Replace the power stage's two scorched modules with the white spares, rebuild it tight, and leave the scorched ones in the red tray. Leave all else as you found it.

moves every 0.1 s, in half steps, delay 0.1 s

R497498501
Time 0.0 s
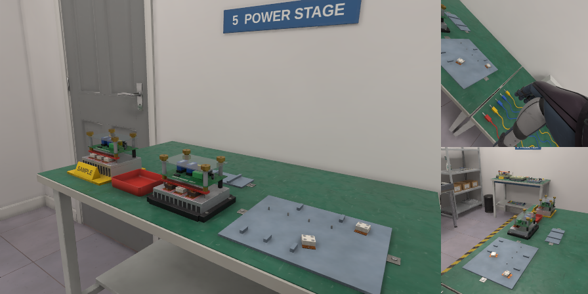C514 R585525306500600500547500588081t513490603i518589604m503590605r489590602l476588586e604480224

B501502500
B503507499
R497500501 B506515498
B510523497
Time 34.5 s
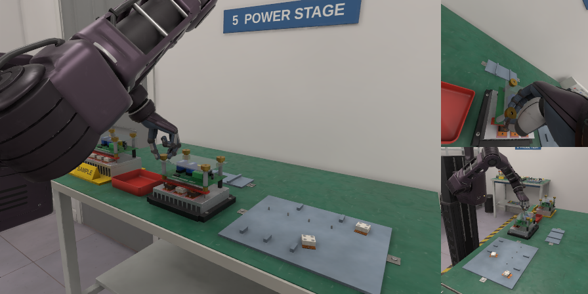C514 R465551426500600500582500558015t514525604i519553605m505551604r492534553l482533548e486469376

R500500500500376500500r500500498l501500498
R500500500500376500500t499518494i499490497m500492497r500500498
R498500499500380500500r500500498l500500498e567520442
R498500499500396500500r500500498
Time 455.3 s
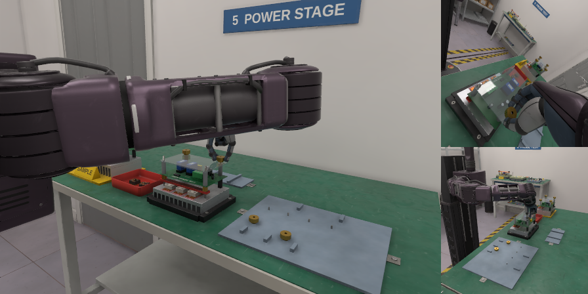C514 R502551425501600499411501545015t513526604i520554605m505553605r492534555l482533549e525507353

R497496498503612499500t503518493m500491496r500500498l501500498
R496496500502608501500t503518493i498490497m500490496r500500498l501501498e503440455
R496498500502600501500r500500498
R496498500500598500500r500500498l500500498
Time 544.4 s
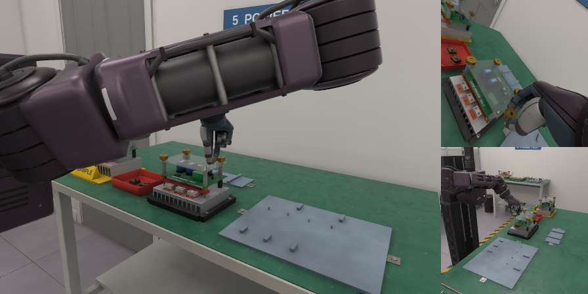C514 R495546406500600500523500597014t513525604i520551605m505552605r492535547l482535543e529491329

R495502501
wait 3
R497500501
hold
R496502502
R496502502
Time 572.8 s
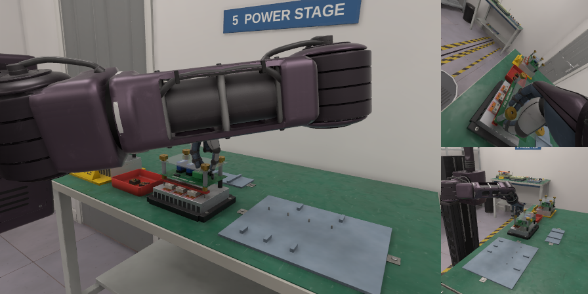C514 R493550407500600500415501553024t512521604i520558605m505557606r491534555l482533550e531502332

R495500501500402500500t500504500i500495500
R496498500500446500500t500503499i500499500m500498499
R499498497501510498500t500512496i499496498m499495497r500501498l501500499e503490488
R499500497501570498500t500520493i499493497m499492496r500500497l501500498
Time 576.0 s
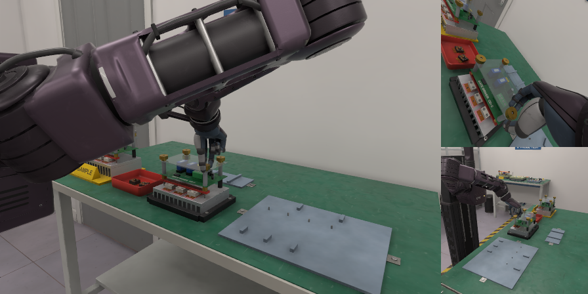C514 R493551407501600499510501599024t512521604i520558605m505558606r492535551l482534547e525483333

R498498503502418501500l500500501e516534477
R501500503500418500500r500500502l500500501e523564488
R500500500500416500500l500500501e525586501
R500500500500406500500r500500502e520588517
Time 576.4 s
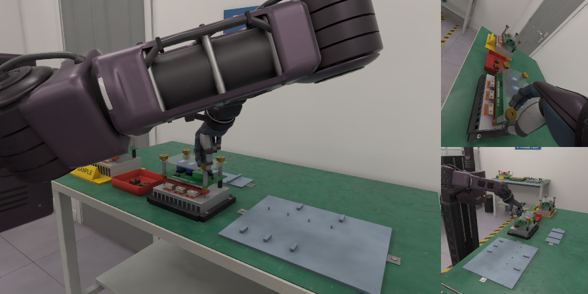C514 R493551407501600499455501589026t513520605i520558605m506559606r492535553l481534548e528489328

R498500499500392500500r500499502l501499502
R496500500500380500500t500506500i500496501m500494500
R495500501500376500500e483522588
R495500501502398501500t500506500i500495500m500494500
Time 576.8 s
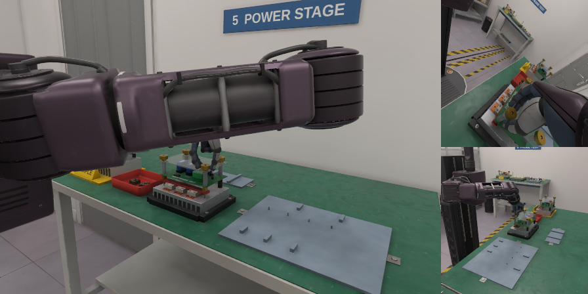C514 R493551407501600499407501537020t513523605i520556606m506556606r492534555l482533550e531503335

R496498500502440501500t500506499i500497499m500497499
R497498498500504500500t500514495i499494497m500495497r500500498l500500498
R498500499499566497500t500518494i499493498m499494497e512484452
R498500499499606497500t500515495i499495499m499495498r500500497l501500498
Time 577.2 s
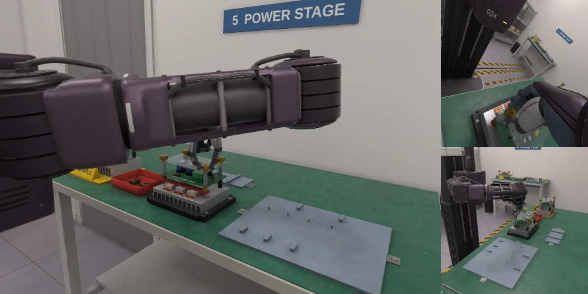C514 R493551408500600500401500511015t513525605i520552605m506553605r492534554l482533549e528505345

R498498499501620498500t501518493i499493498m500492497l501501498
R497498501502616501500t502519493i499492497r500500498e504460435
R497498501502606501500t502518493r500500498l500500498
R496498500500596500500r500500498l500500498
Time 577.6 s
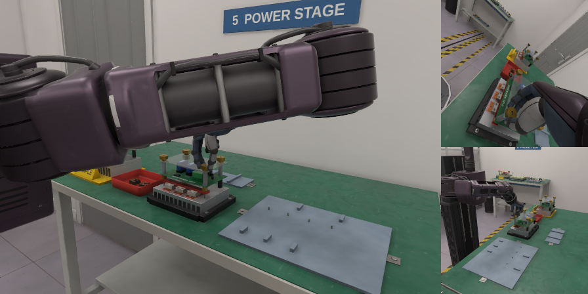C514 R493551407501600499430501572014t512526604i520552605m506553605r492534552l483534547e531499330

R496498500500594500500e495474488
R496498500500594500500t504517494m499491496r500500498l500500498
R497498501502600501500
R497498501500610500500
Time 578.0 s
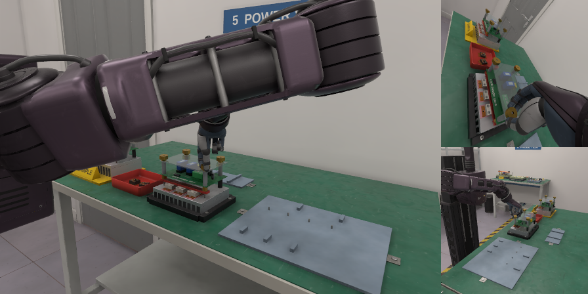C514 R493551407500600499495501600013t511527604i520552605m505553605r492534549l482533544e530493328

R496498502500620500500t505518494r500501499l500501499e472460583
R496498502501624498500t505518493i498492497e442420605
R496498502499626497500m500490496e409390614
R497498501499624497500t504519493r499501499l500501499e384388610
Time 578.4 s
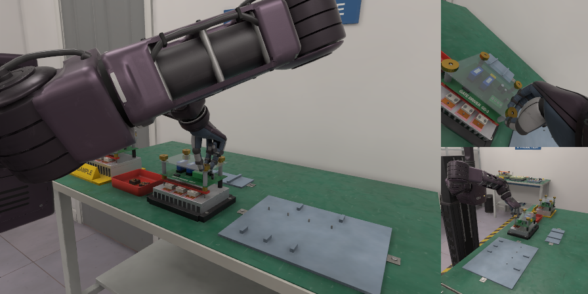C514 R493551407499600500567500574013t512527604i520552605m505553605r492534548l482534543e524485342

R497498501499624497500e367400600
R500498500499626497500i498491497e368426589
R498496499498612499500e397460569
R497496501498572499500
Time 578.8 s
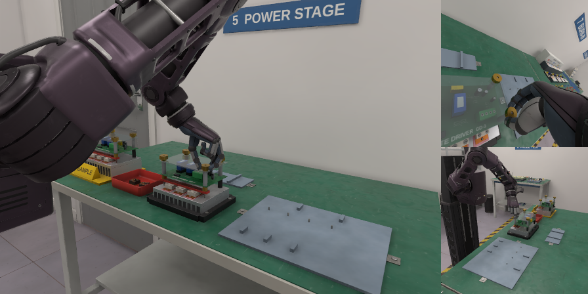C514 R493551407500600500600500501013t513527604i520553605m505553605r491535547l482535543e501466361

hold
R498498499
R498498499500500500500
Rt503517494i499492498m500492496r500501500
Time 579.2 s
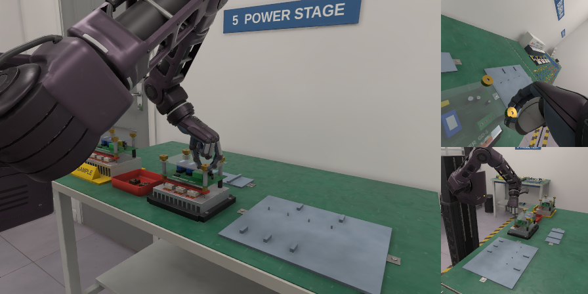C514 R493551407500600500598500480014t513527604i520553605m505553605r491535547l482535543e494464366

R498498499500502500500t501508498i499496499m500496499
Rt500499500i500501500m500501500r500499500
R498498499500470500500t500498500i500503500m500503500r500499500
R497498501500424500500t500496500i500505500m500504500
R498498499500390500500e541484438
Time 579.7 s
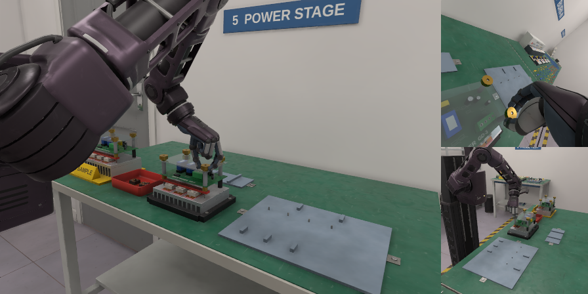C514 R493551407500600500599500484018t513524604i520554605m505555605r491535547l482535542e494464366

R497500498500378500500i499500500m500502500e579512421
R497500498499376502500t500498500i500499500r500500503l500500502e618556403
R497500501499376502500i500500501m500501500r500499503l500499503e638598389
R502500501502376501500i500501500l500499502e618608384
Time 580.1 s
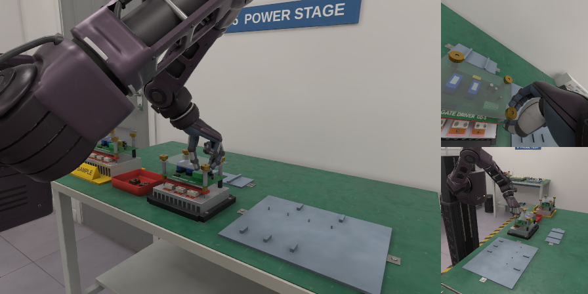C514 R492551407500600499581501558023t513521604i519557605m505558605r492535548l482535543e508467352

R500500500503378499500i500501500r500499504l501498504e585596392
R498498499500388500500r500500504l500500503
R498500499500402500500
R499498502502412501500r500500502l500500501e513520466
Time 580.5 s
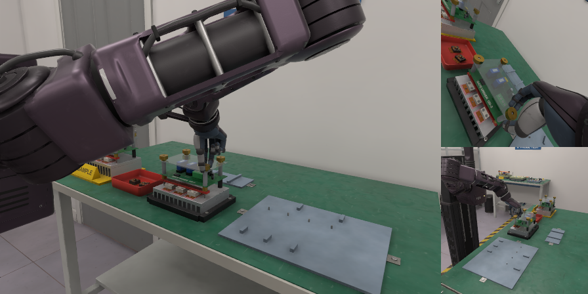C514 R493551407500600499522500598025t513520604i520558605m505558605r492533552l482533547e526484332

R501500503502414501500r500500502l500500501e520548482
R501498503500412500500e526574492
R499500502500408500500l500500501e523594512
R497500501500398500500l501499501
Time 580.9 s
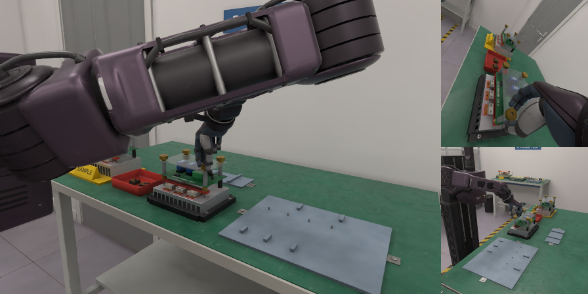C514 R493551407500600500463500593025t513520604i520558605m505558605r492534555l481534549e529492328

R497500501500386500500t500505500i500496500m500495500l501499501
R496500500500376500500
R496500500500380500500t500505500i500495500m500495500e482520582
R496500500500420500500t500501500i500499500m500499500
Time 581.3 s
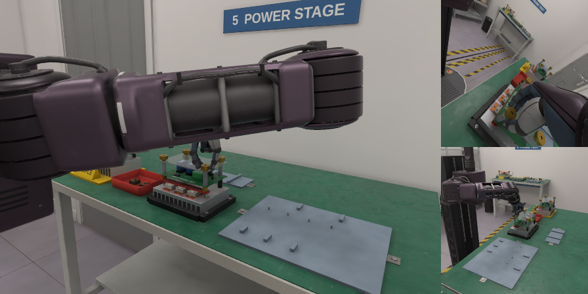C514 R493551407501600500412501547021t513523604i520556605m505556605r492534556l482533550e530504338

R497498501500470500500t501508498i500497499m500496498r500500499l500500499
R498498499500536500500t501517494i499494497m500493496r500500497l500500498
R498500499501588498500i499493498m499493497e517484431
R497498498501616498500t500512496i499496499m499495498l501500498
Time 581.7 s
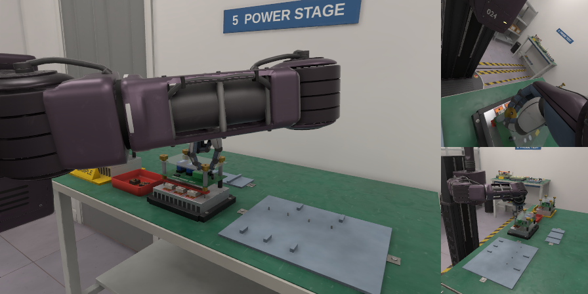C514 R493551408500600500401500511015t514525604i520553605m506553605r492534554l482533549e529505343

R497498498501622498500t501512496i499495498m500494497r500500498l501501498e508458423
R497498501500614500500t502514495i499493498m500492497r500500498
R497498501502602501500t502516495i499492498r500500498l500500498
R496498500502598501500t502517494m500491497r500500498l500500498e490456485
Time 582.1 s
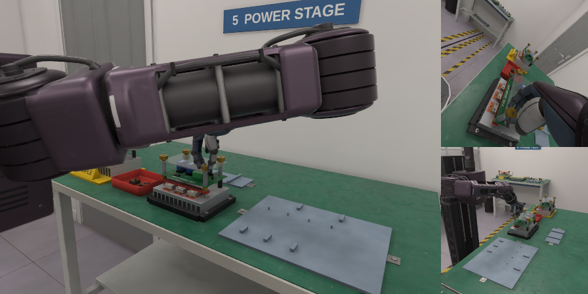C514 R493551407501600499437501578014t513526604i520553604m505553605r492534552l483534546e531498329

R496498500502596501500t502519493i498491497m500490496r500500498e487456502
R497498501500596500500t503519494r500500498l500500498
R497498501500606500500
R497498501500616500500e479474571
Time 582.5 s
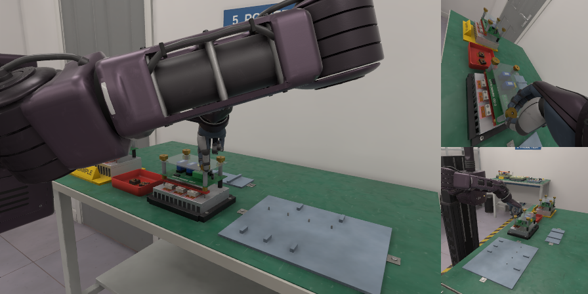C514 R493551407500600500488500599014t511526604i520552605m505553605r492534550l482534544e529490329

R497498501500624500500t505518494r500501499l500501499e455442596
R497498501500624500500t505517494e420408611
R497498501499624497500t505516494i499492497m499490496e392392613
R497498501499626497500t504515495i499492498r500501499l500501500e367396607
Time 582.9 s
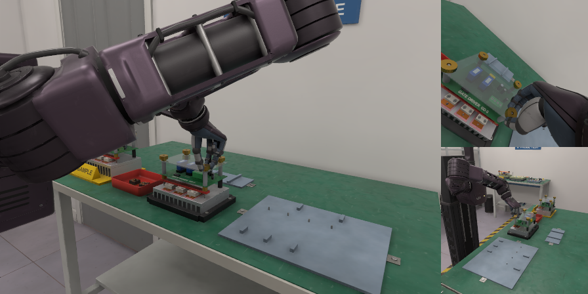C514 R493551407499600500568501573014t512526604i520552605m505553605r492534548l482534543e521480345

R497498501499628497500e364420596
R498498499499624497500t504516494i498492497e391458578
R497498501498588499500t504515495i498492497m500492497r499501499e434486552
Rt504513496i498493498m500493498
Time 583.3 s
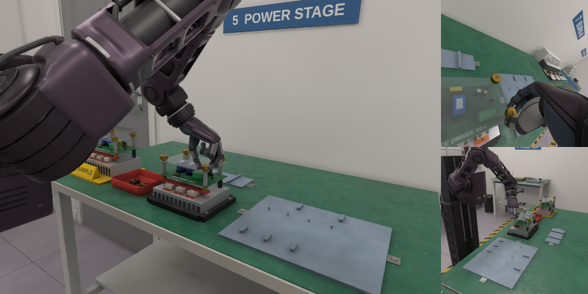C514 R493551407500600501600500498013t512526604i520552605m504552605r492535547l482535543e497465363

R498498499500510500500t504510497i499495498m501495498
Rt505511496i499494498m500493497
Rt505513496m500493497
Rt503508498i499496499m500496498
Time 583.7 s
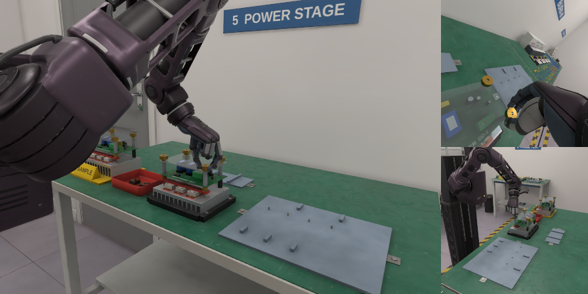C514 R493551407500600500598500480014t512526604i520552605m505552605r491536547l482535543e494464366

R497498498498504499500t500501500i500499500m500499500
R497498501500488500500t500498500i500502500m500502500
R497498501500444500500t500497500i500504500m500504500
R498498499500402500500t500496500i499505500m500504500
R497500498500380500500t500497500i500503500m500503500
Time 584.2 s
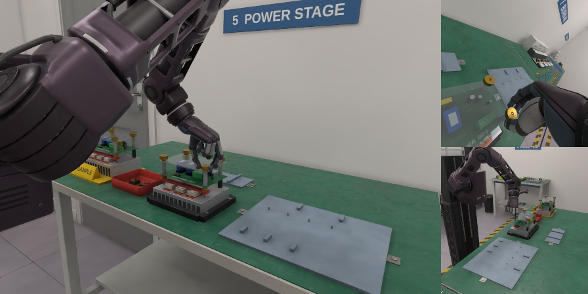C514 R493551408500600500600500492019t511523604i521554605m505555605r491536547l482535543e495464365

R497500498500378500500t501498500m500502500r500499503l500498502e593528413
R496500500499378502500i500501500l500499502e620570399
R498500499500380500500t501506500i499496500m500495500r500498508l501498507e629606388
R500500500500378500500t501505500e608616387
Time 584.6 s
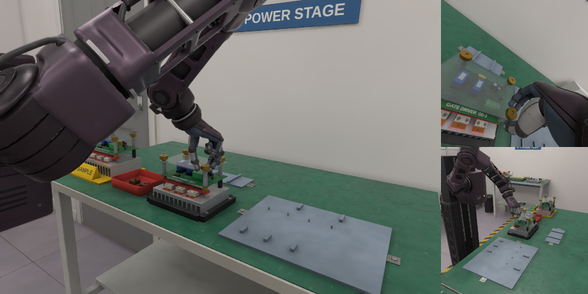C514 R492551407500600500580500560024t512521604i521557605m505558605r491535548l481534544e511468349

R503498499503396499500t501505500m500495500
R502498501503436499500t500501500i500500499m500499499
R497498501502474501500t500509497i500496499m500496498r500501499l500500499
Rt501517494i499492498m500493497r500500497l500500498
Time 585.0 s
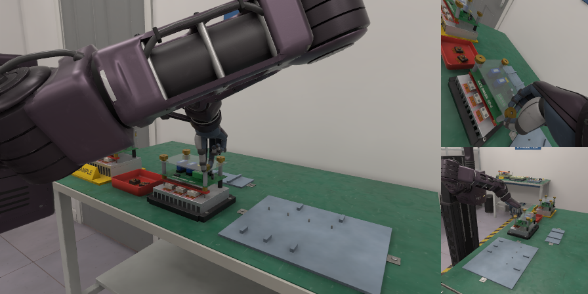C514 R493551407501600500515500599017t513525605i520555605m505554605r491533555l482533550e526484332

Rt502519493i499491498m500492497l501500498
Rt502519493i499491497m500491496r500500498l501501498
Rt501517494i499492498m500492497r500500498l501501498
R496498502498502499500t501513496i499495498m500494498r500500498l500500498
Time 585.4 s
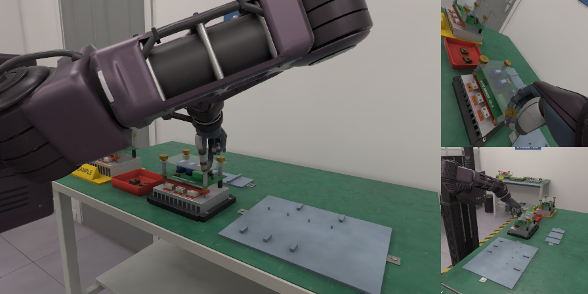C514 R493551407500600500513500599013t513527604i520552605m505553605r491534552l482533547e526484331

R496498502498524499500r500500498l500500498
R497500501500554500500r500500498l500500498
R497500501501574498500t502515495i498494498m500493497r500501498
R499500502501576498500r500501498l500501498
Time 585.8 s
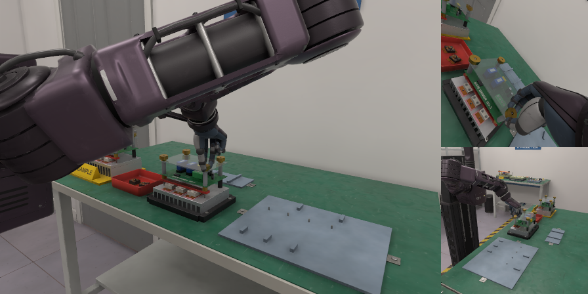C514 R492551407500600500534500594014t510526604i520553604m505553605r491534550l482533545e525484334

R499498502500572500500t505513496i499495499m500494498r500501498e468472562
R497498501500570500500t507515495i499494498m500493497e452450562
R497500501500568500500t508517494i499493498m500492497r500501499l500501499e435432564
R497500501500568500500t509519493i498492498m500490496e419428562
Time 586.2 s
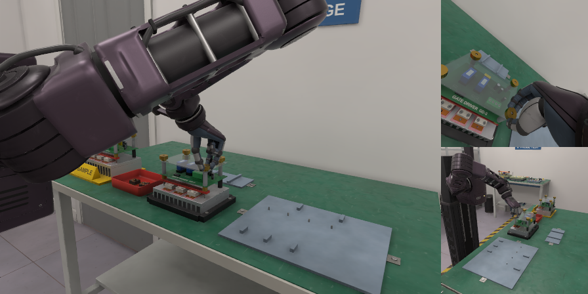C514 R493551407500600500574500567014t508527604i520552604m505553605r492535548l482534543e519479346

R497498501500568500500r500501499e420438557
R497498501498566499500t510519493m499490496e423452552
R497498501498554499500e442468540
R497498501500538500500
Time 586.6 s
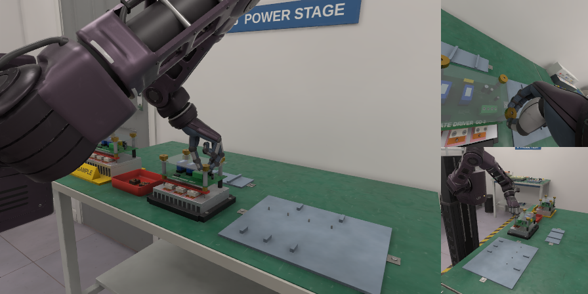C514 R493551407500600500594500534013t508527604i520552605m506553605r492536547l482535543e505467357

R498500499500486500500t511518493e515506490
hold
hold
hold
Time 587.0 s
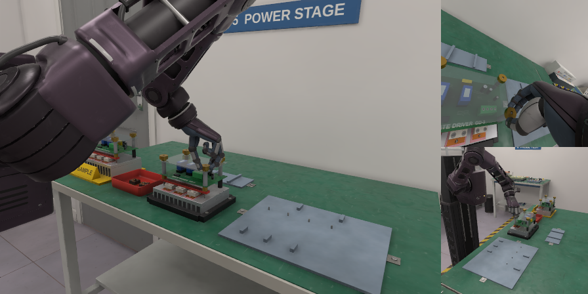C514 R493551407500600500595500532013t511526604i520553605m505552605r492536547l482535543e504466358

R496500502500502500500
Rt506511497i499495498m500495498
Rt501502500i500499500m500499500
Rt500498500i500502500m500502500
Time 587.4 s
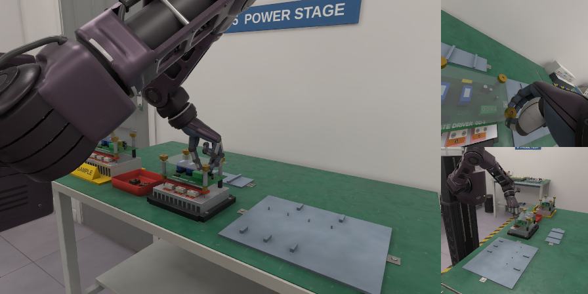C514 R493551407500600500595500531014t510526604i520553605m505553605r492536547l482535543e504466358

Rt501497500i500504500m500503500
Rt502494500i500507500m500506500r500499501l500500501
Rt502494500m500507500r500498503
Ri500503500m500504500r500499505l501498504
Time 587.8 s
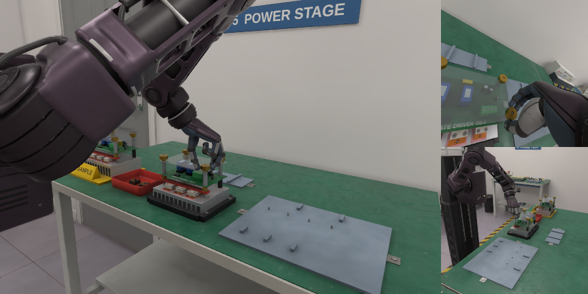C514 R492551407500600500595500531022t511522604i520557605m505557605r492536547l481535543e504466358

Rt501498500l501498505
R498492499r500500502
R497476501500496500500r500500502
R490464506500486500500l500500501
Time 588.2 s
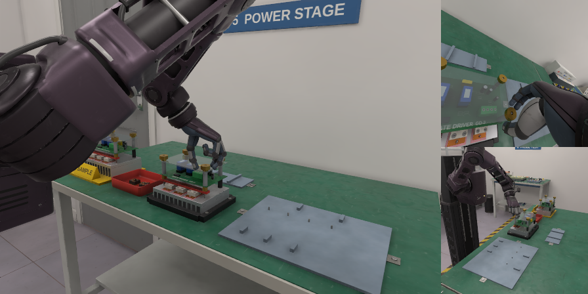C514 R493550407500600500595500531030t512518604i520560605m505561605r492534552l482533548e504466358

R474464517500466500500r500500502l500500501
R458474528500444500500r500500502l500500501
R444486539500422500500l500500501e506500490
R437496544500408500500r500500501e511508493
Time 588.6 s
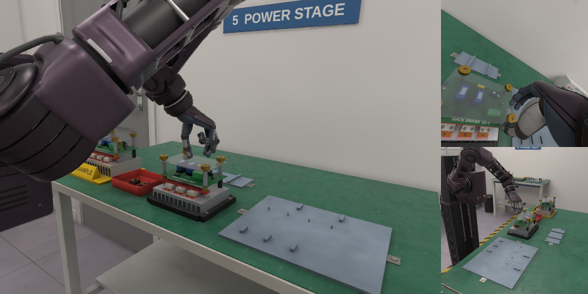C514 R489544410500600500587500550030t512518604i520560605m505561605r492534554l482533549e504464354

R433498546500402500500
R433500546500402500500
R436498546500408500500e514520508
R441500542500418500500r500500501e505516515
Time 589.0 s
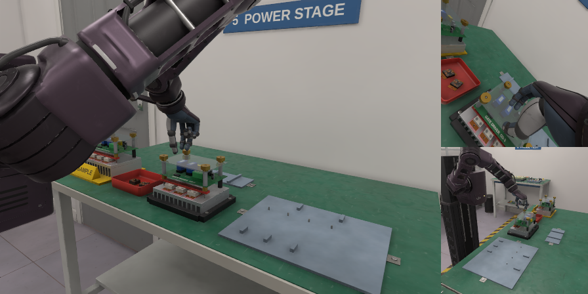C514 R475544420500600500533500595030t512518604i520560605m505561605r492534555l482533550e507466354

R449502535502436501500e501514517
R464504525502456501500e500512516
R481502512502478501500
R492500505
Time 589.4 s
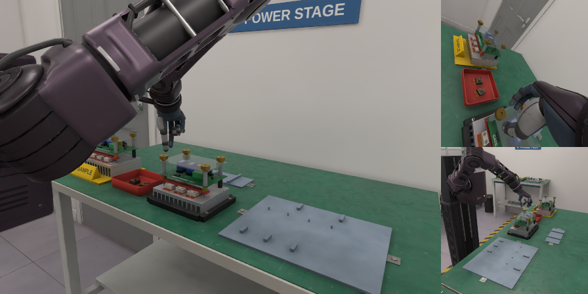C514 R466544426501600500494500600030t512518604i520560605m505561605r492534556l482533550e507469357

hold
hold
hold
R492514498
R488528497497500501500
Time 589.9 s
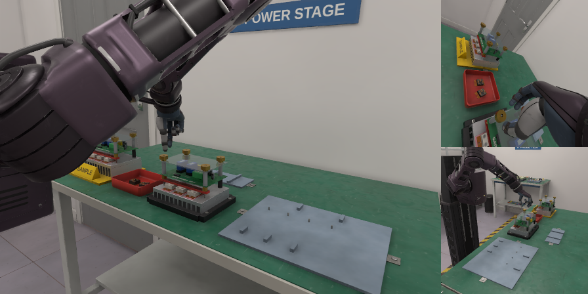C514 R466544427500600501492499600030t512518604i520560605m505561605r492534556l482533550e507469357

R489534498
R493528500
R496518500
hold
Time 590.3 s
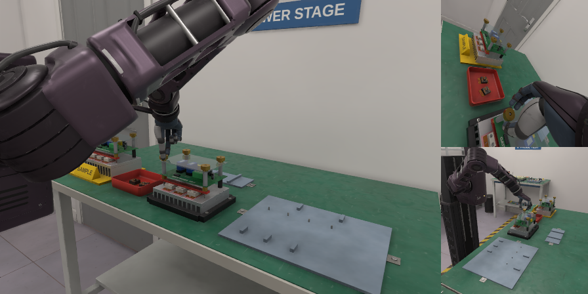C514 R465550426500600499492501600030t512518604i520560605m505561605r492534556l482533550e507472360

hold
Rt501505501i500496500m500495500
Rt501509501
Rt500504500i500495500m500494500
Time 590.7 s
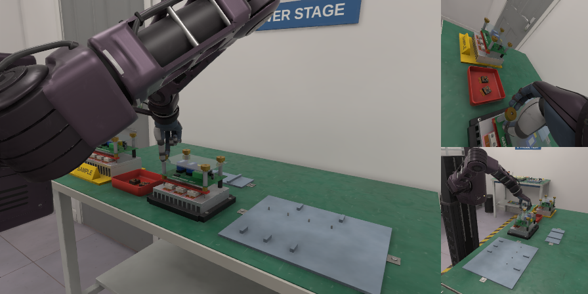C514 R465551426500600499492501600025t512520605i520558605m505558606r492534556l482533550e508473361

Rt500505500i500495500m500495500
Rt500501499i500498500m500498499
Rt501507498m500498498r500500499
Rt501512497i499497499m500496498r500500497l501500498
Rt501516495i499494498m500494498
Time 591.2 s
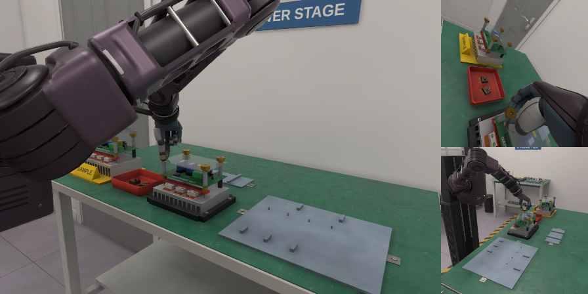C514 R465551426500600499492501600017t513525604i520554605m505554605r492534555l482533549e508473361

hold
Rt502516495i499493498m499493498r500500498l500500498
Rt502517495i499493498r500500498
Rt502519494i499492498m500492497r500500498l500500498
Rt503519493i499492497r500500498l500501498
Rt503520493i499491497r500500498
Rt503518493i499492497r500500498l500501498
hold
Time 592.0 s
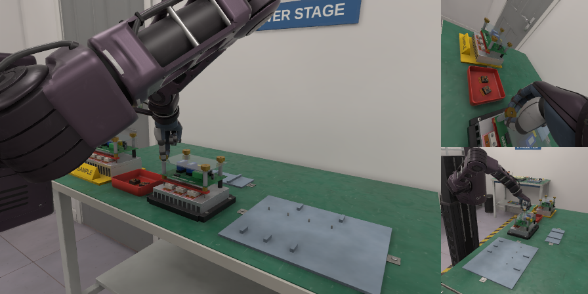C514 R465551426500600499492501600014t512526604i520553605m506553605r492534550l482534545e508473361

R497500501500516500500t502517494i499493498m499493497r500501498
R498500499500546500500
R498500499500568500500t503519493i498492498l500501499e467490529
R497498501501574498500
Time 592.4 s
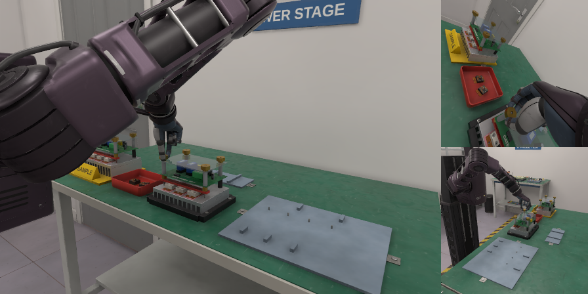C514 R465551426499600499505501600014t511526604i520553605m505553605r492535548l482534543e507473362

R499498502501574498500m500492496r499501499e465504540
R500500500500570500500t506518494m500492497
R500500500500568500500e455498536
R500500500498568499500t507517494i499494497r500501500e440484534
